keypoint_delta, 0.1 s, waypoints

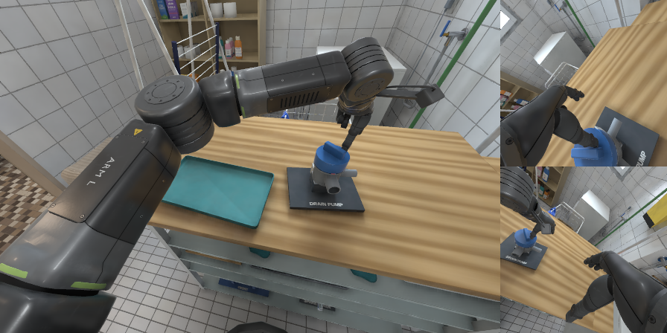R 377 115 163, 0 100 0, 29 0 96, 96, tips 15 -12 123, 21 106 124, 4 106 125, -13 107 122, -28 104 102. L 249 303 399, 0 100 0, -59 0 -81, 90, tips 13 0 126, 24 -105 125, 6 -105 125, -10 -40 65, -21 -39 59. Base. Head 17 36. Camera 465, -3 70 72, 100 4 0

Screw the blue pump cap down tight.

R499500500501500500501499500 L487501494496499494505500503t505508498i500500500m500500500r500500500l501500500 B500500500
